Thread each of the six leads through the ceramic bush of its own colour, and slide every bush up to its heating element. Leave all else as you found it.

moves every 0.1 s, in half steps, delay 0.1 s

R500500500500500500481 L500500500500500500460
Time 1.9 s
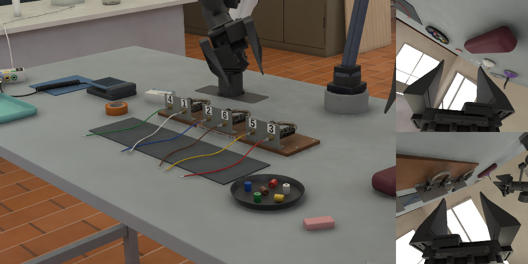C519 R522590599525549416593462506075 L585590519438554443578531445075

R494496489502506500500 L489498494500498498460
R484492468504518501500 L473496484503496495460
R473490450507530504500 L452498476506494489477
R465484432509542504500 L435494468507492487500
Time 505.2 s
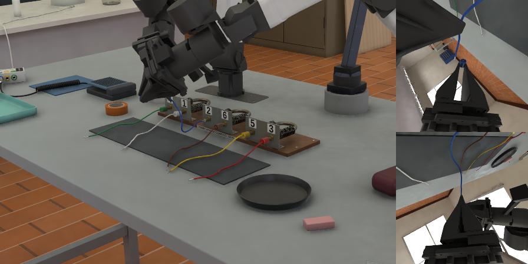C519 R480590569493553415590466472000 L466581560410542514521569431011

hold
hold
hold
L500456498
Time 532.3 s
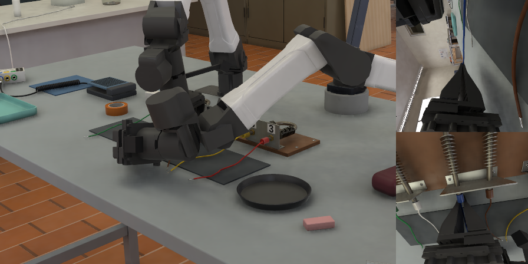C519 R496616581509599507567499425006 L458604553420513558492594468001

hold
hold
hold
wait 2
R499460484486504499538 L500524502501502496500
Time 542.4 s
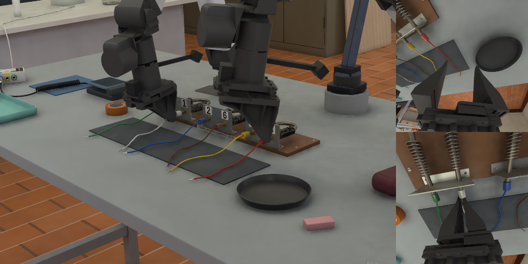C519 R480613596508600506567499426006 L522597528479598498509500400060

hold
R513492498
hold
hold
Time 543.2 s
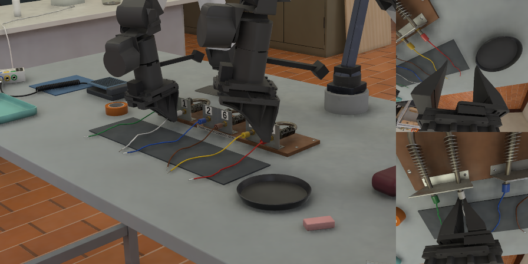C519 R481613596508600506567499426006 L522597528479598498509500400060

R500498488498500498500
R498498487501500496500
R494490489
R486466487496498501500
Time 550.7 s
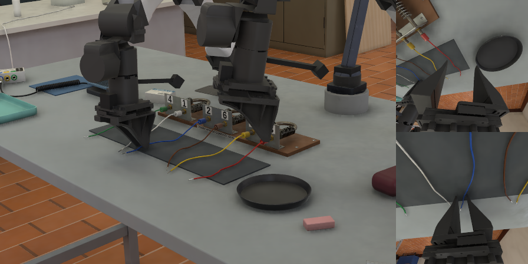C519 R466615562493599490573498432020 L522597528479598498509500400060

hold
hold
R495492495
R495478495495496503500
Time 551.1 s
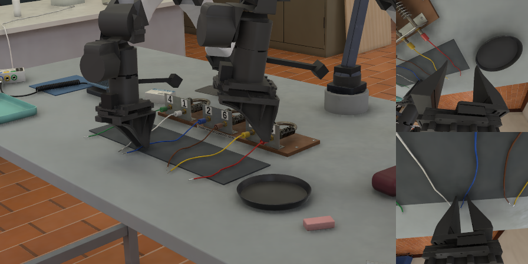C519 R466615562494599489576497435020 L522597528479598498509500400060

R496464497
R496460497
hold
R495460495
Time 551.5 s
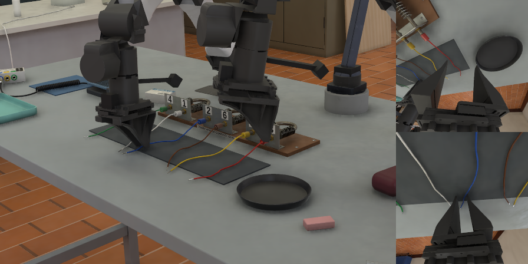C519 R466614562494599489576498435020 L522597528479598498509500400060

hold
hold
hold
R498444500495502503500
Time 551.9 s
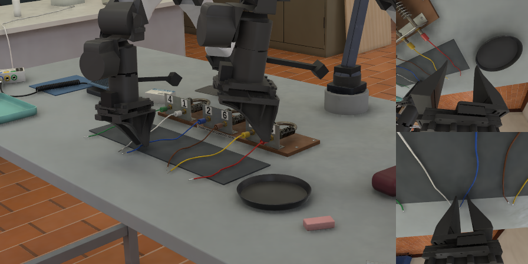C519 R466614562494599489576498435020 L522597528479598498509500400060

R505424507497506504540
R527416536502510500500
R556420568508514500500
R581422596511518498500
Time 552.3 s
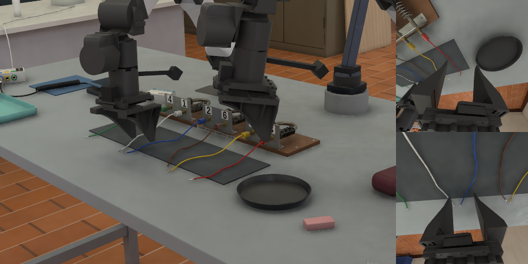C519 R468608564494599489575497433060 L522597528479598498509500400060

R599436614515520495500
R595450605515518495500
R578462587513518496500
R551472561
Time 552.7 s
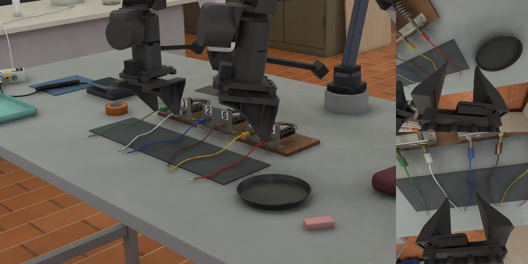C519 R481600578497600495570499429060 L522597528479598498509500400060

hold
hold
hold
R505492513504504503500
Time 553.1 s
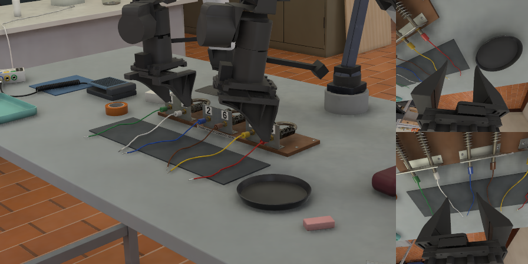C519 R484599581497600497567499426060 L522597528479598498509500400060

hold
hold
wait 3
R516510503507500495462
R526526493511502488500
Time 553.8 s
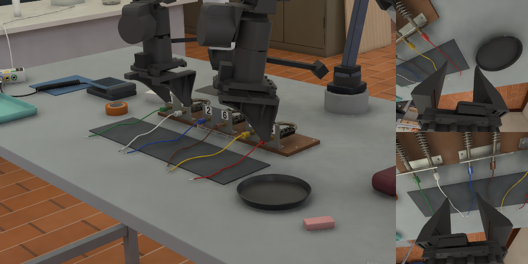C519 R484599581497600497567500426059 L522597528479598498509500400060

R538542485516502483500
R544556482521502478500
R547560481521502476500
R544554484519502477500
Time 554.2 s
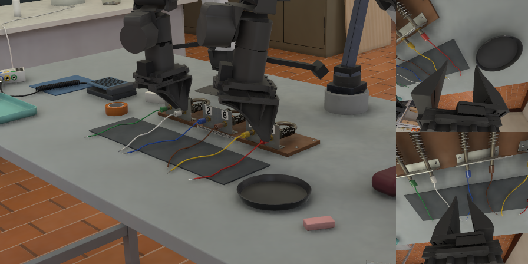C519 R488605579503600503567500426022 L522597528479598498509500400060

R535550489511502484500
R528550491504502489500
R522546494
R519544496
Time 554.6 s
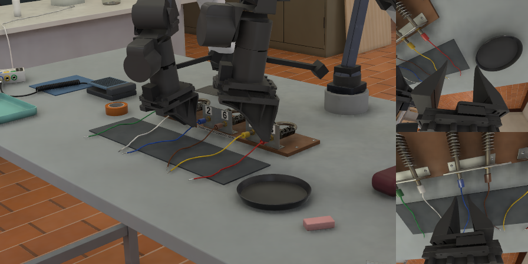C519 R492611578509599508567500426022 L522597528479598498509500400060

hold
R513530496
hold
hold
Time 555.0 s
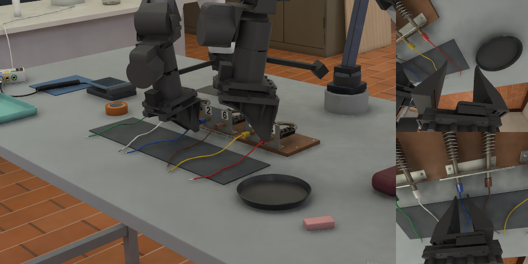C519 R492613578509599508567500426022 L522597528479598498509500400060

hold
hold
hold
R509506494496502499486
R508496491492502500500
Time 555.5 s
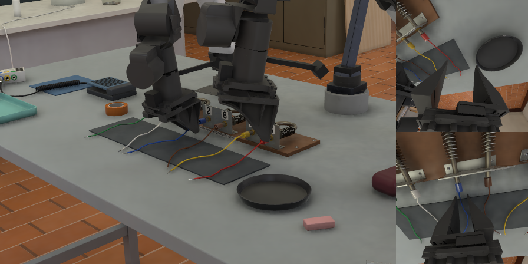C519 R492614578509599507567499426007 L522597528479598498509500400060

R508494491490502500500
R509492494
R511490496
R513486496
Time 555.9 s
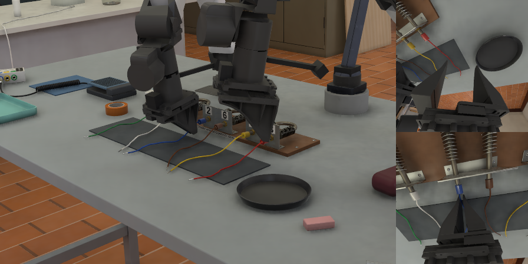C519 R493615578509599507567499426006 L522597528479598498509500400060

R515484497
R517484497
R521486498
R521488498
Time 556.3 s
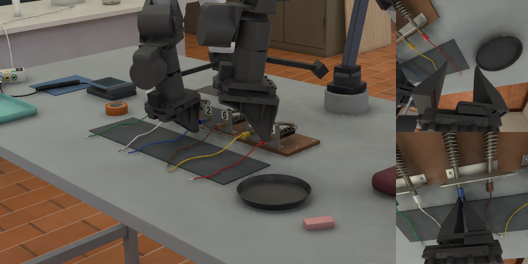C519 R494614580509599507567499426006 L522597528479598498509500400060

R521488498
R519488496
hold
hold
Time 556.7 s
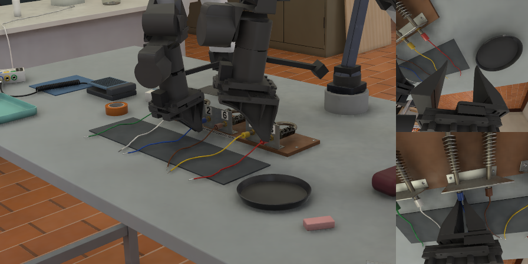C519 R495614580509599506567499426006 L522597528479598498509500400060

R511488494
hold
hold
hold
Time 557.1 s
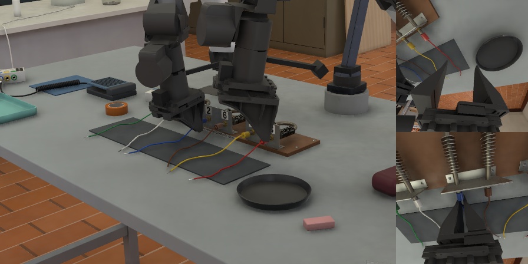C519 R496614580508599506567499426006 L522597528479598498509500400060

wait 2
R506496493497500495514
R501502494501500494500
R499502494503500495500
R496496491
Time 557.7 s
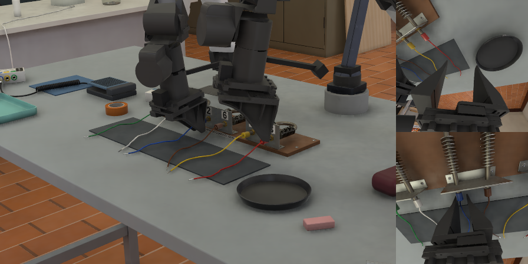C519 R495614580509599506567498426020 L522597528479598498509500400060

R488472489498498502500
R481448492494498507500
R472430498491498513500
R461416502489498516540
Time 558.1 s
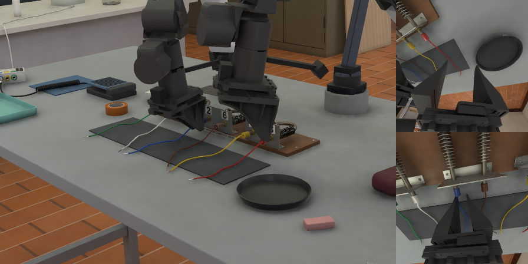C519 R494612579508600505567498426020 L522597528479598498509500400060

R446410505485498522500
R435410507483498525500
R435422509485498524500
R441436510487498522500
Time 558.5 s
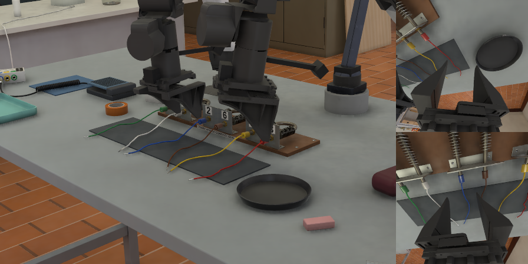C519 R487602579500600497567498425060 L522597528479598498509500400060

R457452510
hold
R483470505496496509500
hold
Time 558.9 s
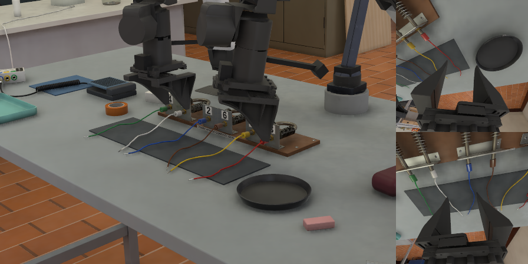C519 R483599580495600496567500426060 L522597528479598498509500400060

hold
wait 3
R480496488500510502490
R467516473504520499500
R450528453507534497500
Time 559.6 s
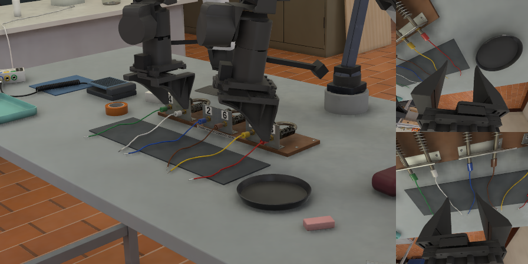C519 R482599579494600495566500425050 L522597528479598498509500400060

R440540441509544496500
R439546439509550494500
R441538439507552493500
R442528435506552493500
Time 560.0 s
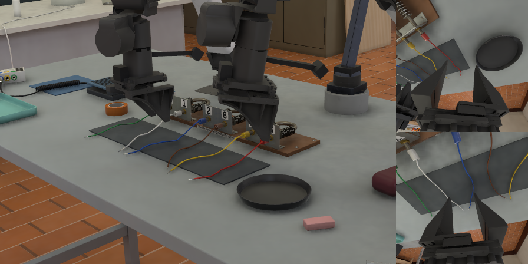C519 R472605568495600497551500414050 L522597528479598498509500400060

R444524434506552491500
R452526445506548489500
R465530462509542487500
R484526487511532488500
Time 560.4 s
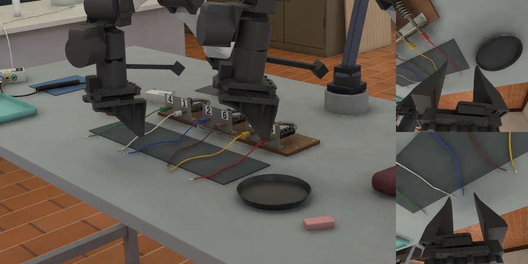C519 R462607557494600495532497405050 L522597528479598498509500400060

R500520502
hold
hold
hold
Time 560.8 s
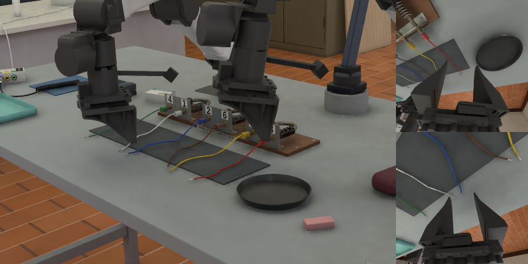C519 R461608556496600498524499403050 L522597528479598498509500400060

hold
hold
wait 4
R507510493498504498468
R509510487493506503500
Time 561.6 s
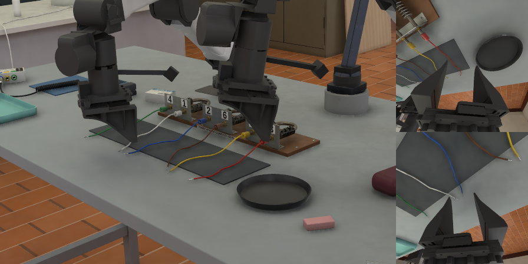C519 R461608556496600499524499403046 L522597528479598498509500400060

R511516488
R508518491493506505500
R501502484
R496492479
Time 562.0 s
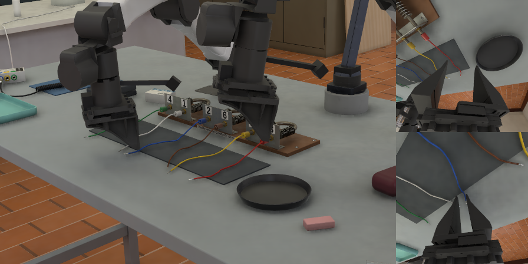C519 R463615558498600502522502402018 L522597528479598498509500400060

R496490479486502507500
R496498481
R497506483491500504500
R499514485493500505500
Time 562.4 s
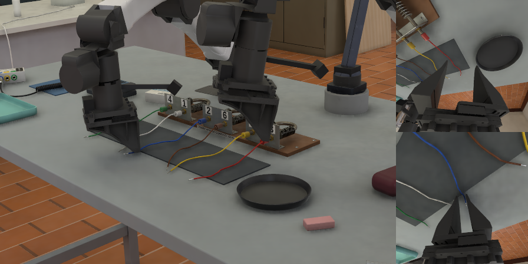C519 R463615558497600501522501402018 L522597528479598498509500400060

R498516487
hold
hold
R498514487495500503482
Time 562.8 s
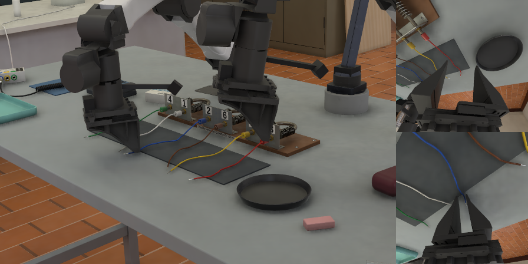C519 R463616558497600500522501402018 L522597528479598498509500400060

hold
R500514482
hold
hold
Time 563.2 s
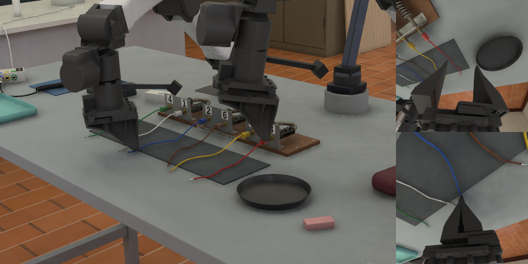C519 R463616558497600500522501402000 L522597528479598498509500400060

hold
R498500489499494504500
R495488493501486506500
R492484488502478509500
R489482485502468511500
R494492489503458507500
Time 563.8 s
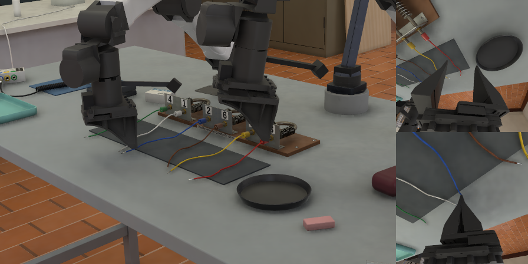C519 R462613556494600498525499403000 L522597528479598498509500400060

R502508498506448501500
R502518502504442499500
R502518502503436496500
R500514500501434496500
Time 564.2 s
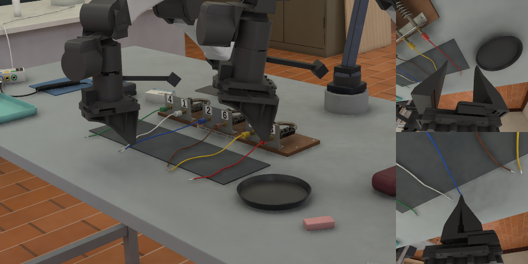C519 R462611555493600496547500412000 L522597528479598498509500400060

R501510494498432498500
R504510491498432498500
R502512490498430498500
R500512488498430498500
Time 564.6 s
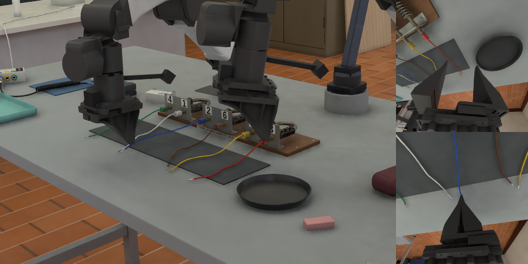C519 R462611555495600494570499429000 L522597528479598498509500400060

R498514487498430498500
R496514489498432498500
R495514487496432497500
R495514487496432499500
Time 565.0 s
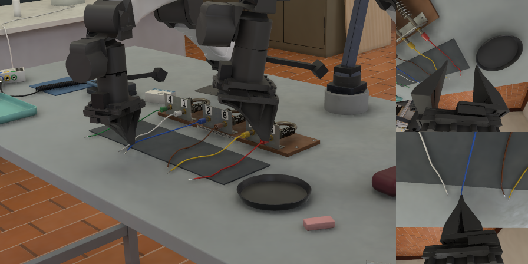C519 R463611555498600493588498452000 L522597528479598498509500400060

R493512484494430499500
R493510484494430501500
R493508484494430501500
R493500486491430502500
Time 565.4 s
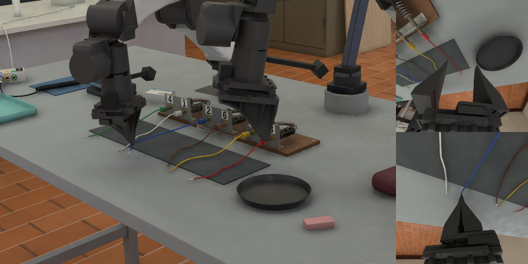C519 R463611555502600492598497479000 L522597528479598498509500400060

R491494486491432502500
R490488488489436504500
R488484487489444506500
R489482485489458506500
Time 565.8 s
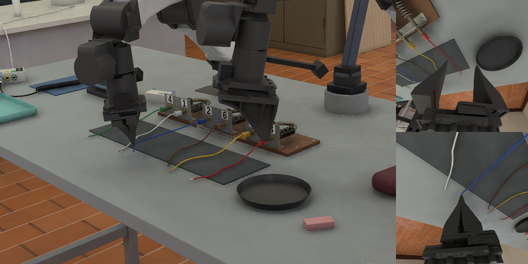C519 R463612556505600493600495506000 L522597528479598498509500400060

R486476481486474507500
R477472471481496513500
R470474465480512516500
R469474463480516516500
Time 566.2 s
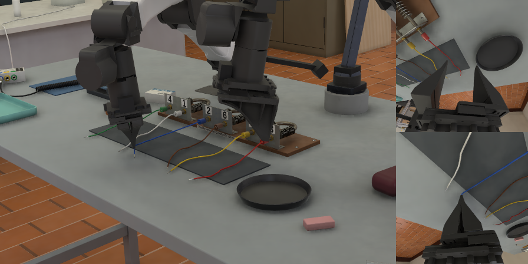C519 R463612556506600494599495512000 L522597528479598498509500400060

hold
R471472463480510516500
hold
hold
